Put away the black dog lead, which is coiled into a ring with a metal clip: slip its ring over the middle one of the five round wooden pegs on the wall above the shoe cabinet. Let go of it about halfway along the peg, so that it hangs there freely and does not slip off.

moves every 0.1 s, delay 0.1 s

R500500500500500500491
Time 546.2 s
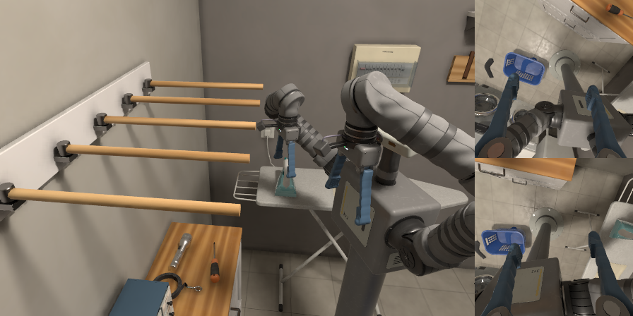C529 R542652499500600500478500598124e541622574 L563616398500600500478500597124e628593366

R494504496499499501500e500499500
R485511490499497503483e499499498
R473519482497495505500e493504495
R464525475497493507479
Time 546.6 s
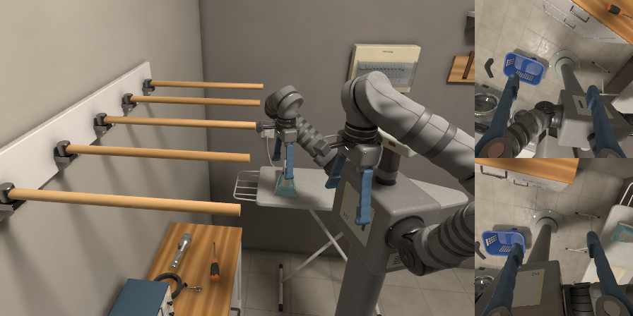C529 R539654497498600499476500597109e541622574 L563616398500600500478500597124e628593366

R457530471495492508500
R453533468495491509492
R451535466495490510500
R450535466495490510491
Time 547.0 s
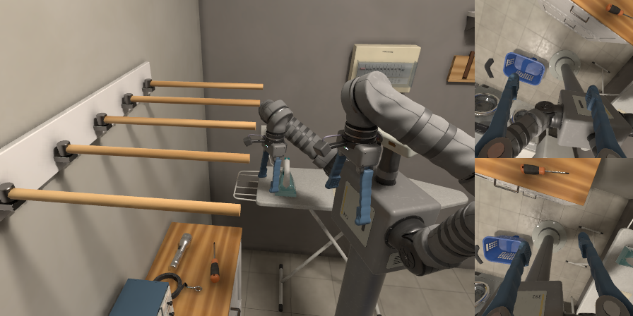C529 R527663488491599495468502595090e535626570 L563616398500600500478500597124e628593366

R449535465494490510500
R449535466494491510492
R449536466494491510500
R451536466494491510491
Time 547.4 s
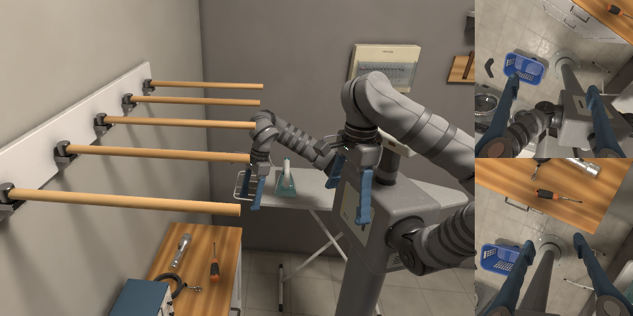C529 R507676475481597487456504590073e528634565 L563616398500600500478500597124e628593366

R451537466495491510500
R451538467495491509491
R451538467495492509500e484533482
R452539467495492509492e485535482
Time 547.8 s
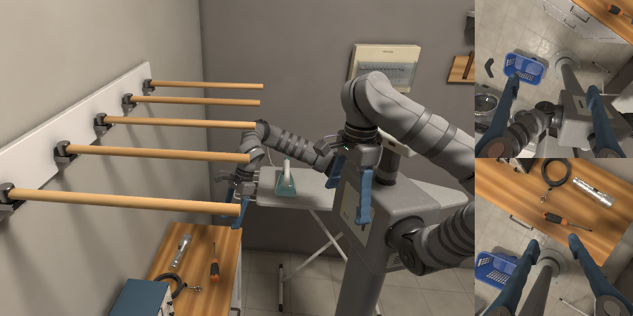C529 R490689463473594479446503584055e522643559 L563616398500600500478500597124e628593366

R452540467495492509500
R453540468495493508491
R453541469496493508500
R454542469496494507500
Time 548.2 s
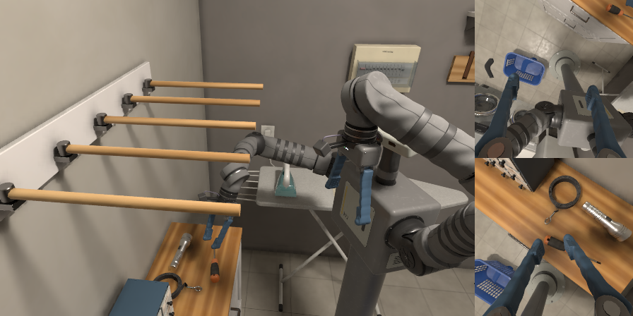C529 R474703452467590472439502579037e517654552 L563616398500600500478500597124e628593366

R458540471496495507500
R462537474497496506500
R469531479497496505500
R475525483498497504500
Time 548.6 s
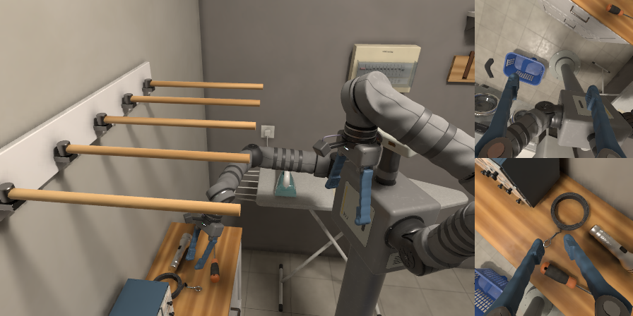C529 R460717442463587466434501575037e514664543 L563616398500600500478500597124e628593366

R483517489
R491509494499499502500
hold
hold
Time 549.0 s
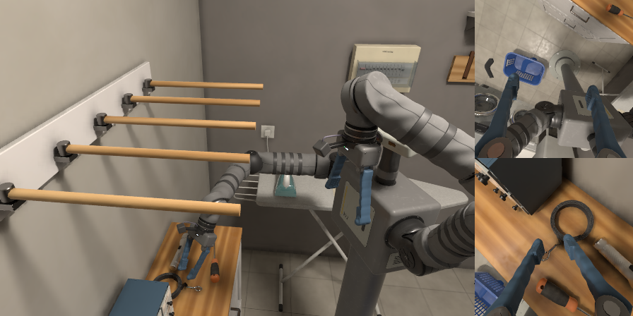C529 R455722438462585464432500573037e514669538 L563616398500600500478500597124e628593366

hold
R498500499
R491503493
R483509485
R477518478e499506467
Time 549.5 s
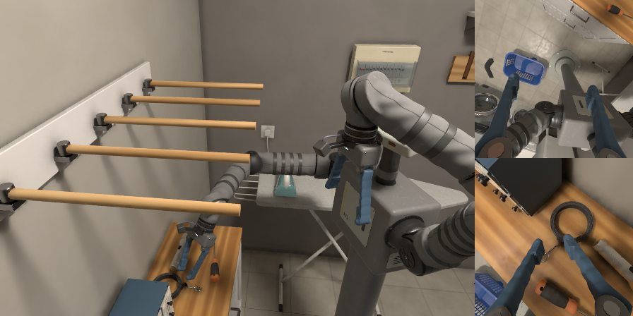C529 R453722438461585464432500573037e513670538 L563616398500600500478500597124e628593366

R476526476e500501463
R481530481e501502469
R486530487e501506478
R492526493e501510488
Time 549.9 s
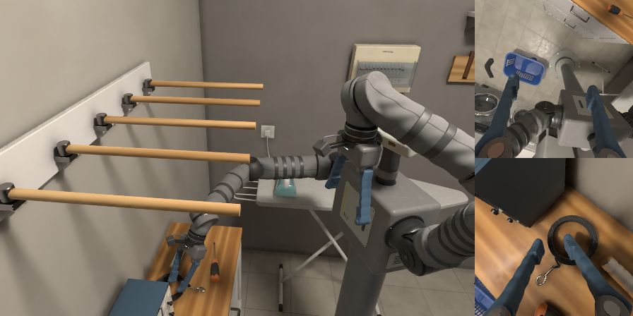C529 R446730431462585464432500573037e513671526 L563616398500600500478500597124e628593366

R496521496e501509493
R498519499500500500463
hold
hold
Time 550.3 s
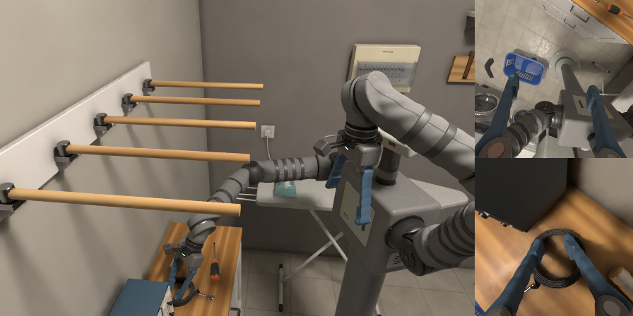C529 R444736429461584463432500573037e514673523 L563616398500600500478500597124e628593366

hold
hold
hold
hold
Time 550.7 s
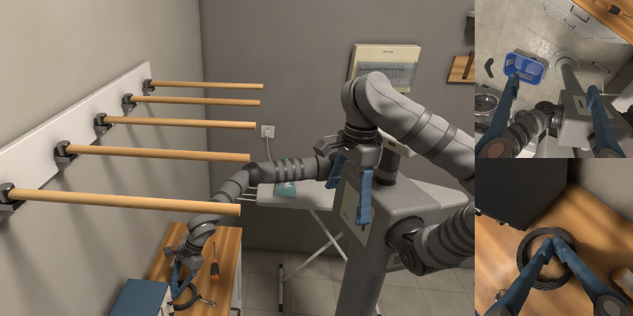C529 R444738429462585463432500573000e514674522 L563616398500600500478500597124e628593366

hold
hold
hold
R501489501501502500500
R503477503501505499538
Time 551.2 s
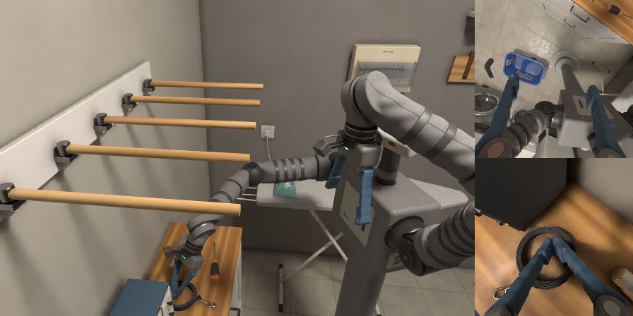C529 R444738429461585463432500573000e514674523 L563616398500600500478500597124e628593366

R504469507501509499500
R506471512501514498500
R506480518501518497500
R507489521502520497500
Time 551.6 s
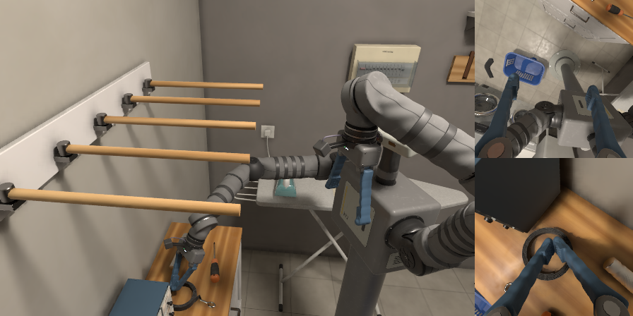C529 R445731430460585467437500578000e514668524 L563616398500600500478500597124e628593366

R507496522502520497500
R506498519502518497500
R505500516502515498500
R504500512501512498500
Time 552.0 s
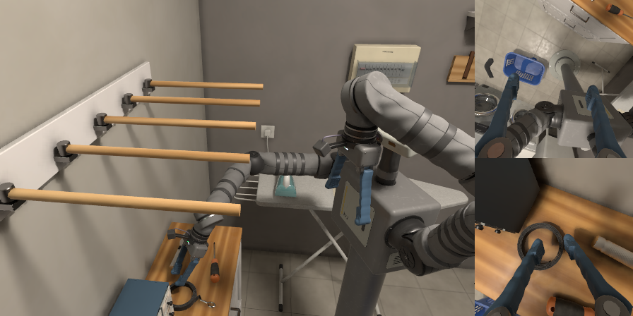C529 R447727438456587479459500591038e514662526 L563616398500600500478500597124e628593366

R503500508501508499500
R501500504
hold
hold
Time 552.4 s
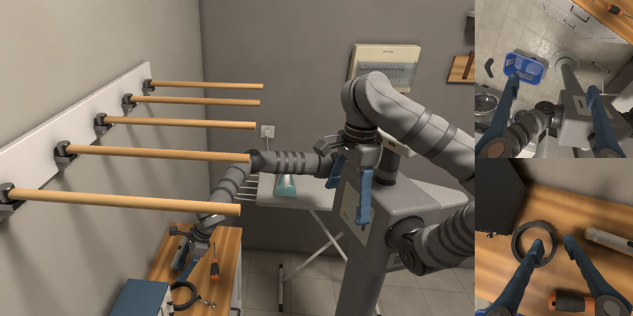C529 R448727441455588485469500595038e514661526 L563616398500600500478500597124e628593366

R499509499
R497518499
R496526499
R495526498
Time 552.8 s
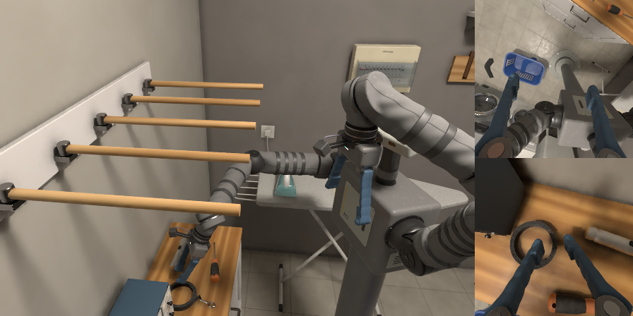C529 R448729441455588486469500595038e514662525 L563616398500600500478500597124e628593366

R496522498
R497517499
R498509499
R499505500
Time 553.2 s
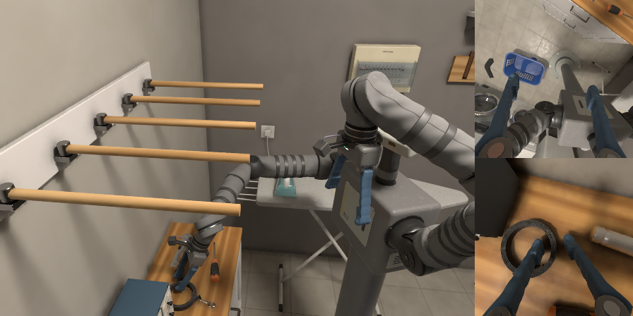C529 R446737440455588486470500595038e514667523 L563616398500600500478500597124e628593366

hold
R500500500500500500462
R500500500
hold
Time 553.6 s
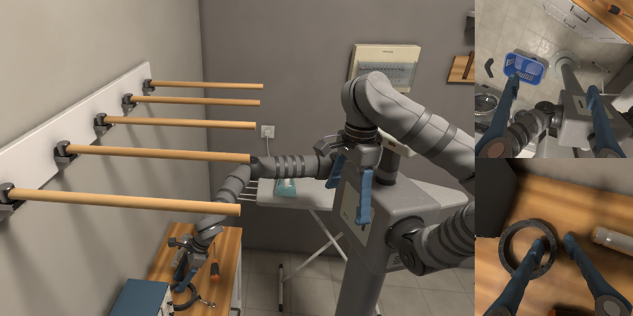C529 R446738440455588486470500595038e514668523 L563616398500600500478500597124e628593366

hold
hold
hold
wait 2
R502490500 L502501493
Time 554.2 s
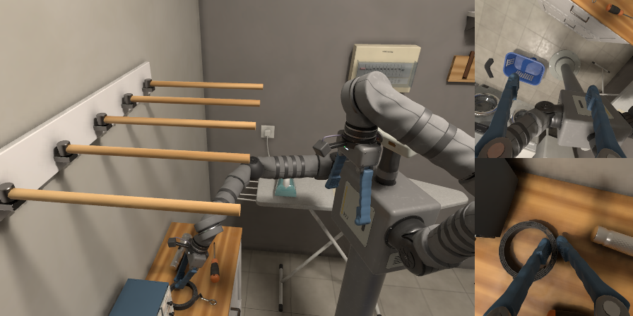C529 R446738440455588486470500595012e514668523 L563616398500600500478500597124e628593366

R504478499 L503503485
R508463499e501481506 L506505475
R511453498500499501500 L508507468
R516444497501499504500 L508507465
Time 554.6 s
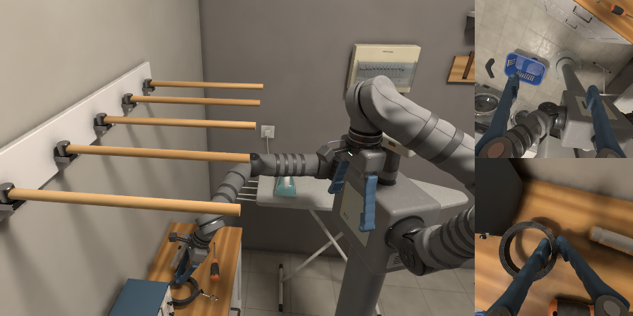C529 R448730440455588486469500595012e514664524 L564617392500600500478500597124e630593365

R521439495502499508500 L508507465
R527438493503499511500 L507506470
R531439492503499514500 L506505477
R534439492504499516500 L504503486
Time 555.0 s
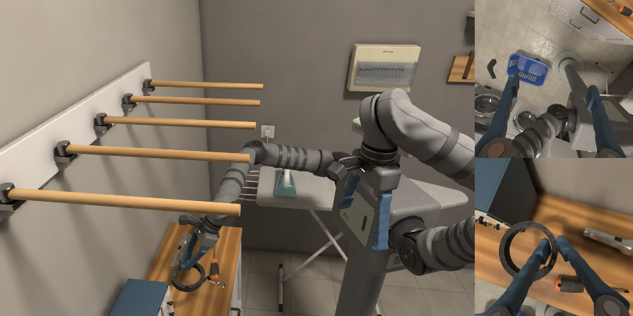C529 R454712439448584486468496595012e516651526 L566620382500600501478499597124e636596361

R535440491504499518500e516455495
R536440491504499518500
R536440490504499518500
R536440490504498518500
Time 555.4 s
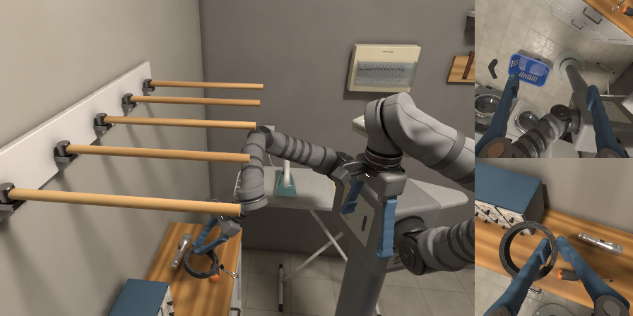C529 R467689435430570489469484594012e521635525 L567620378500600500478500597124e638597360

R536440490504498518500
R535440490504499518500e531456485
R536440490504499518500e533458483
R536440490504499519500e536459483
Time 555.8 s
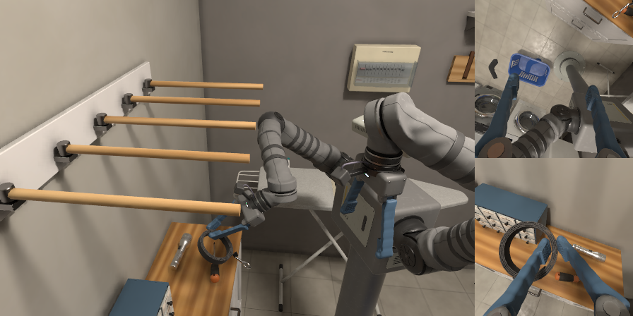C529 R478670432418556490471474592012e530619521 L567620378500600500478500597124e637597360

R536440490504498519500e540460484
R537440490504498519500e542462484
R537439490504499518500e544464485
R537439490504499518500e546467486
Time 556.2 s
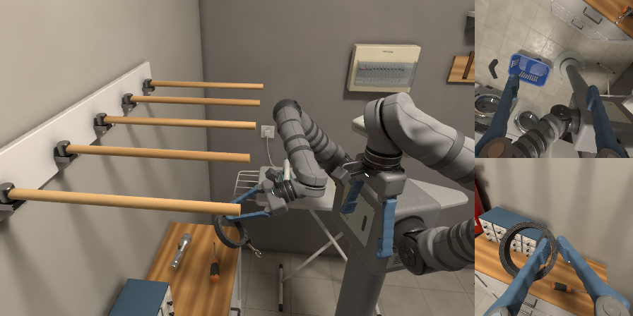C529 R492647428407534491477463590012e543605516 L567620378500600500478500597124e637597360

R536439490504499519500e547470488
R535438490504498519500e546473491
R533437491504498519500e546476493
R531436492504498519500e544479496
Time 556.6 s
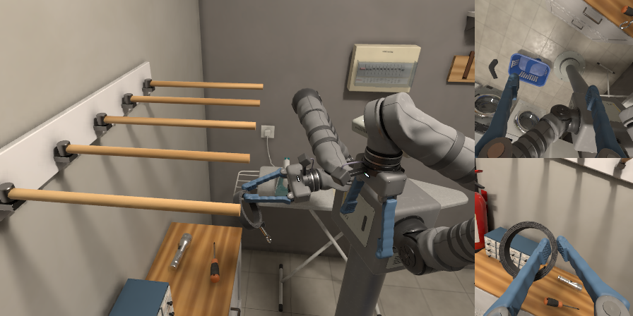C529 R503628425402516490484455588012e559594511 L567620378500600500478500597124e637597360

R529434493504499519500e542482498
R527433493504498519500e538485500
R525432494504498519500e535487502
R522432495504498519500e531489505
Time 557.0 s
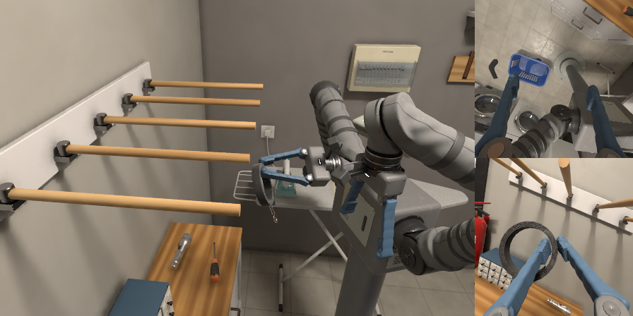C529 R515603422401492488494447585012e574587511 L567620378500600500478500597124e637597360

R519432496503498519500e526491505
R514436497503498517500e520493506
R511443498503499516500e515495506
R508454499502499513500
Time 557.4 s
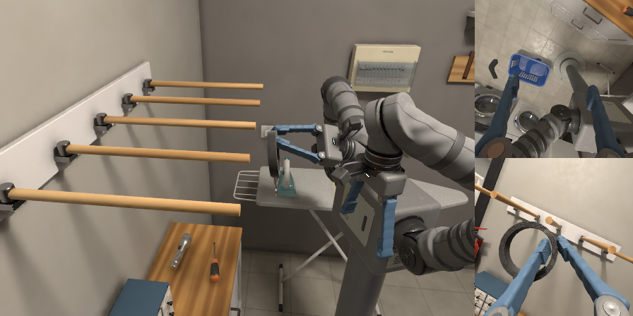C529 R521580421405472486504443582012e583584512 L567620378500600500478500597124e637597360

R506465499502499510500
R504478499501499506500
R502489500
hold
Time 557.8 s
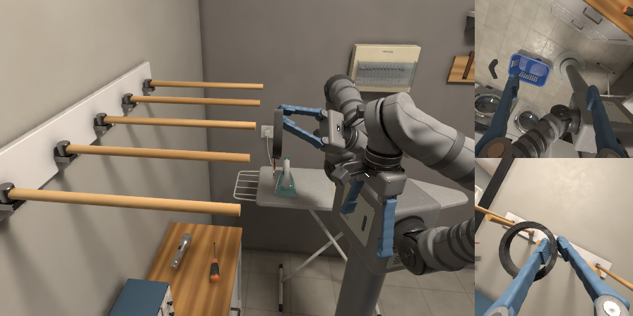C529 R523568421409462484510442581012e586583514 L567620378500600500478500597124e637597360

hold
hold
R491500501
R481500503
R468500505
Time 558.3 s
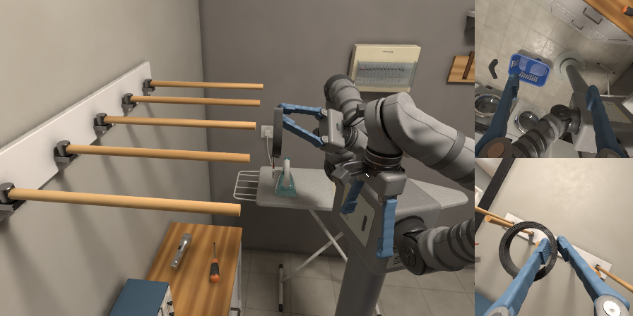C529 R522568421409462484510442581012e586583514 L568620378500600500478500597124e637597360

R461500506 L499500500
R454501506e469508505
R449501506e466510505
R445501506e467511505
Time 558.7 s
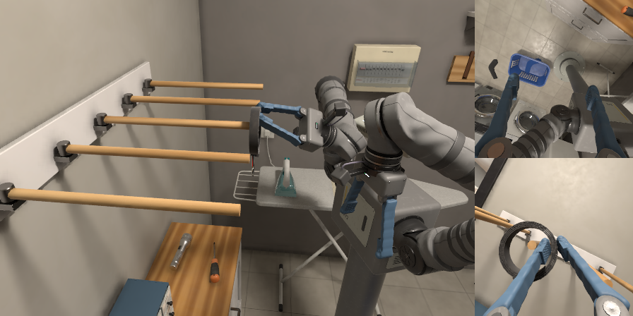C529 R508568423409462484510442581012e579585516 L567620378500600500478500597124e637597360

R445501507e473510503
R445501506500499501500e478509502
R446501507e480509500
R448502507e482509499
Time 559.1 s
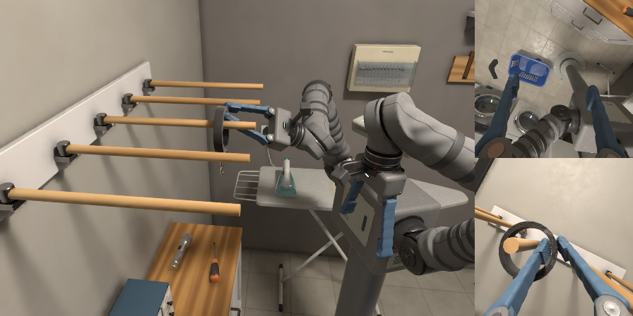C529 R489568425409461484510443581012e569588516 L567620378500600500478500597124e637597360

R452502506e483509498
R460505505e487507496
R469508504e491505496
R480511503e496503496
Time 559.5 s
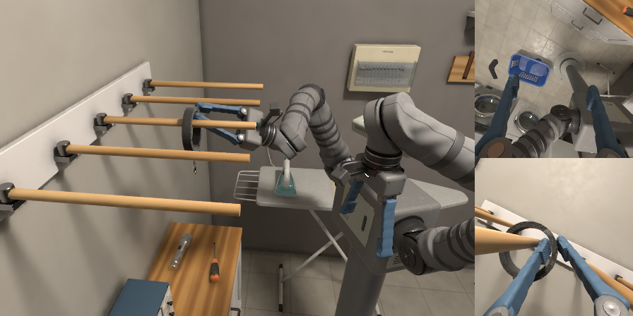C529 R473569427409461484510443581012e563591516 L567620378500600500478500597124e637597360

R489511501e500501497
R495507501
hold
hold
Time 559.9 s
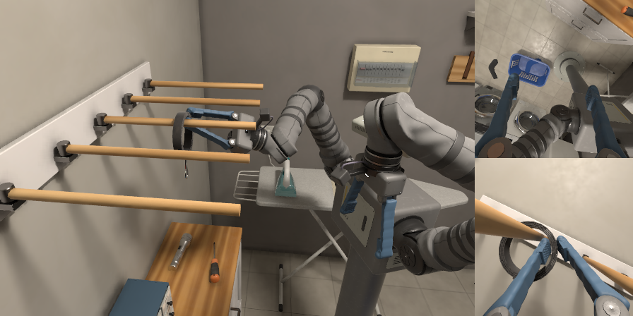C529 R469573427409461483510443581012e562592514 L567620378500600500478500597124e637597360

hold
R501500499500500500522
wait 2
R500500500
hold
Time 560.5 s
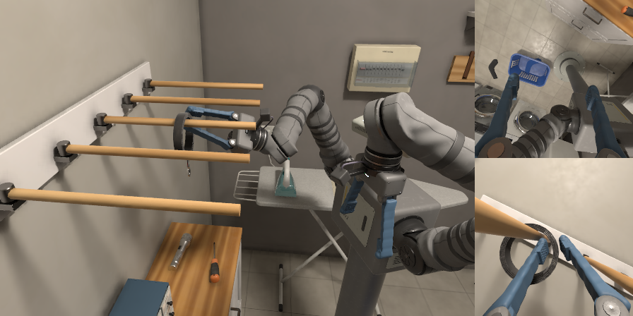C529 R469573427409461483510443581032e562592514 L567620378500600500478500597124e637597360

hold
R503501500
R511503501
R520505501500500499500
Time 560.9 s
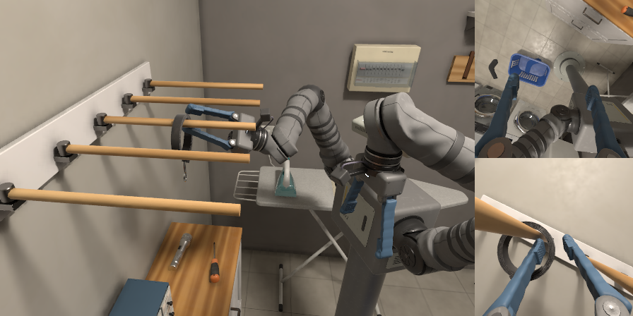C529 R469573427409461483510442581034e562592514 L567620378500600500478500597124e637597360

R529508502
R533515506500500497500
R533525511500500493500
R530533517499499489500
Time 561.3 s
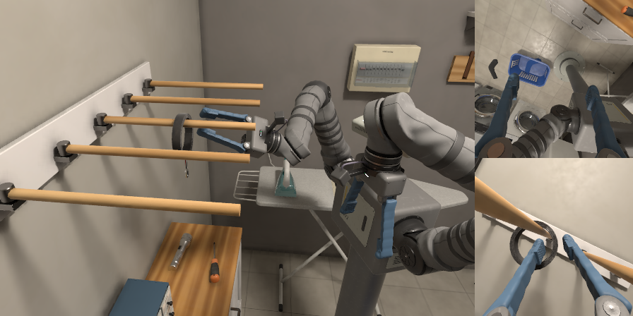C529 R479577429409463483508442581034e567589516 L567620378500600500478500597124e637597360

R527537519499499487500
R523536519499499488500
R520532517500499489500
R514524512500500492500
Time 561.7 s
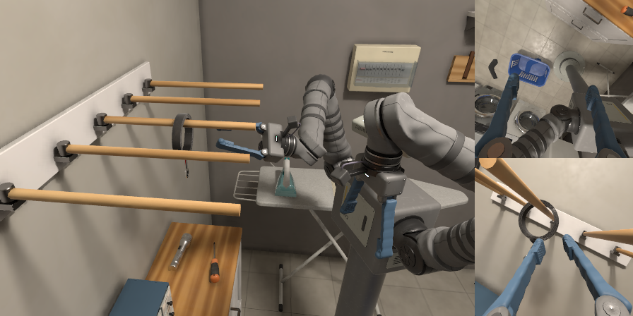C529 R488589435405476482499443582034e573586524 L567620378500600500478500597124e637597360

R508513507500500495500
hold
hold
hold
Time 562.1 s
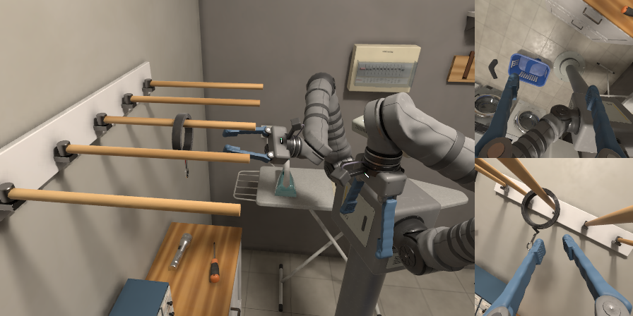C529 R491594437404481482496443582034e574585528 L567620378500600500478500597124e637597360

hold
hold
hold
hold
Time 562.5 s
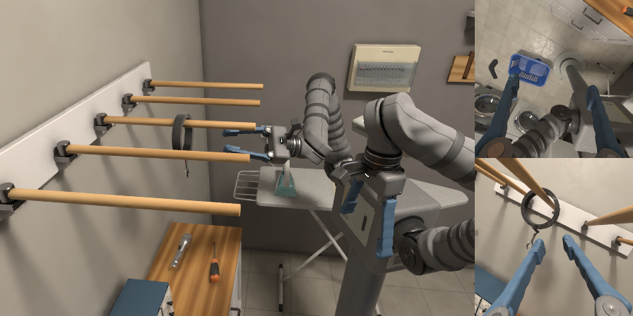C529 R491593437403481482496443582034e574585528 L567620378500600500478500597124e637597360

hold
hold
hold
hold
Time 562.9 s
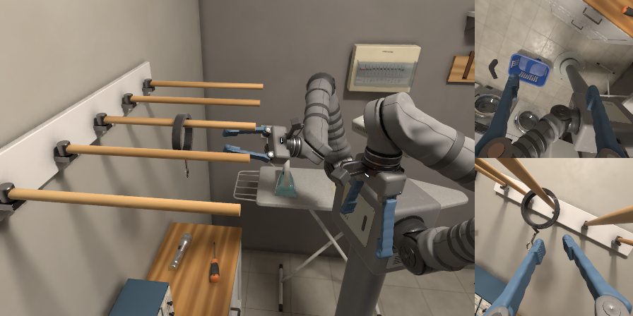C529 R491593437403481482496443582034e574585528 L567620378500600500478500597124e637597360

done
